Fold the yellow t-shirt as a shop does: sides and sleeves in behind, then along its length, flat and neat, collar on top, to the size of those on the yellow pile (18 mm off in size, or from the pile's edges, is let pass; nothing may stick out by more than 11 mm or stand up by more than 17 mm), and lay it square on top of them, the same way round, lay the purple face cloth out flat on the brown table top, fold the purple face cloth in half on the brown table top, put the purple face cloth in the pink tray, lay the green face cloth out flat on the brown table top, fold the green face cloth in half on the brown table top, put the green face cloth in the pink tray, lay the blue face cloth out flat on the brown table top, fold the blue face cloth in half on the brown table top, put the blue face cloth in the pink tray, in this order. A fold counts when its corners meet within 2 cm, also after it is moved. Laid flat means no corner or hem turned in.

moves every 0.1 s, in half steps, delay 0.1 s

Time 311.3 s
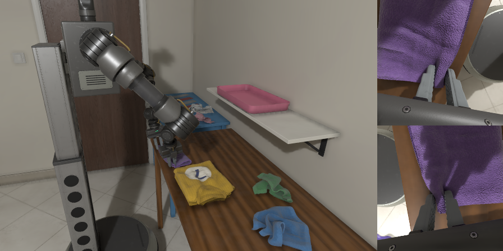C523 R484674533503598521590488543017e500584462 L461674581519598489410513458019e435574643

R501504498500500500497 L500506500499500502497
R500504500499500502500
L498504499499500502497
hold
hold
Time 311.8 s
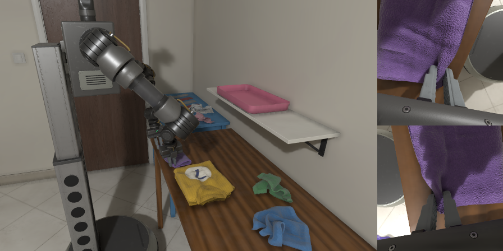C523 R484674534503598521590488542013e500584462 L462674581519598489410512458013e435574643

R499504497500500500496 L498506499500500500496
hold
R499504497 L498504499
R499500497 L498500499
R501494498497500501497 L500494500499500502497
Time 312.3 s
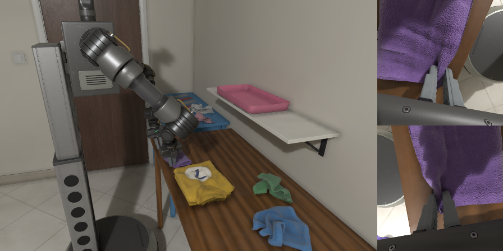C523 R484673534504598521590487542011e500584461 L462674581519598490410513457011e435574643

R502486501498500499500 L502486501500500500497
R506470502501500498497 L504472501501502498497
R508458503 L507456504
R511448504501500498500 L511446504
R515444505501500498500 L515442505501500498500
